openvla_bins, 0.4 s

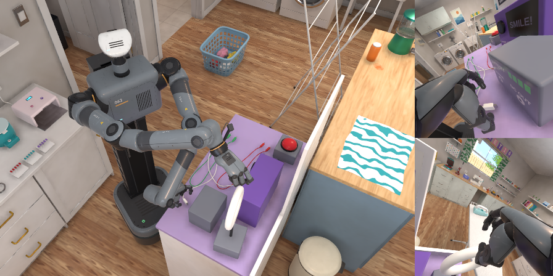R 117 153 1277, 20 70 68, 59 46 -66, 16, tips 17 24 108, 26 69 109, 6 44 75, -13 40 67. L -111 293 1716, 27 62 74, -54 73 -42, 37, tips 17 -10 118, 27 -84 119, 6 -44 75, -13 -41 67. Base. Camera 2421, 1 -63 -78

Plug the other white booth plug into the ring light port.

128 128 128 128 128 128 42 128 128 128 128 128 128 128 128 128 128 128 128 128 124 107 116 137 179 79 128 125 127 128 130 128 128 128 127 128 129 127 128 128 128
